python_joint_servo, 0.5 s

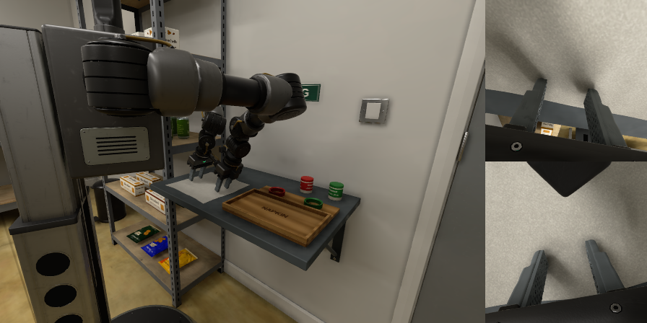R joints 89 -8 -116 92 -41 3 78, 392 139 16, -15 38 -91, 93 37 0, 43. L joints 97 21 -134 131 -72 -7 -53, 325 306 16, -15 38 -91, -93 -37 0, 43. Torso joints 714. Base. Camera 71 -685 377, 43 86 -27, 90 -44 3
right.servo_j([1.552, -0.138, -2.021, 1.610, -0.713, 0.055, 1.368])
right.gripper.move(0.043)
left.servo_j([1.685, 0.358, -2.347, 2.281, -1.260, -0.118, -0.925])
left.gripper.move(0.043)
torso.move(0.714)
base.move(0.000, 0.000, 0.000)

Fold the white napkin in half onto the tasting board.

right.servo_j([1.540, -0.142, -2.026, 1.593, -0.711, 0.055, 1.363])
right.gripper.move(0.033)
left.servo_j([1.671, 0.362, -2.350, 2.261, -1.256, -0.126, -0.946])
left.gripper.move(0.033)
torso.move(0.713)
